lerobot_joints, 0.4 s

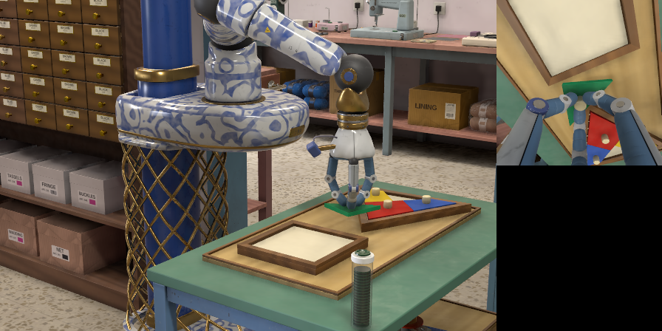R joints -119 -71 -119 88 -67 63 -110, 538 -215 87, 0 0 -100, -60 80 0, 12, tips 0 -12 146, 12 7 146, -14 8 146. Torso joints 524. Base. Camera 1363 -1556 578, -61 75 -26, 78 63 -1
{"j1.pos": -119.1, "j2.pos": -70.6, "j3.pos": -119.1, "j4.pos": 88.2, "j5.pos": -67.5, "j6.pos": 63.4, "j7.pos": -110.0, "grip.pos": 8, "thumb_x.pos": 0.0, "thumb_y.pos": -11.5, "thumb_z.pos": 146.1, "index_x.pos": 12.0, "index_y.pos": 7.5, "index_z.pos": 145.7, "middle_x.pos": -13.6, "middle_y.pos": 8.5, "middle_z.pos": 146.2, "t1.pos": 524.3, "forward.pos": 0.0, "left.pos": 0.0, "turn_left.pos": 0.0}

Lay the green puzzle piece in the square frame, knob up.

{"j1.pos": -116.9, "j2.pos": -76.8, "j3.pos": -117.7, "j4.pos": 69.9, "j5.pos": -67.5, "j6.pos": 69.7, "j7.pos": -138.8, "grip.pos": 0, "thumb_x.pos": 0.0, "thumb_y.pos": 4.9, "thumb_z.pos": 137.2, "index_x.pos": -7.7, "index_y.pos": -3.7, "index_z.pos": 132.8, "middle_x.pos": 7.4, "middle_y.pos": -4.6, "middle_z.pos": 132.2, "t1.pos": 524.4, "forward.pos": -0.1, "left.pos": 0.0, "turn_left.pos": 0.0}
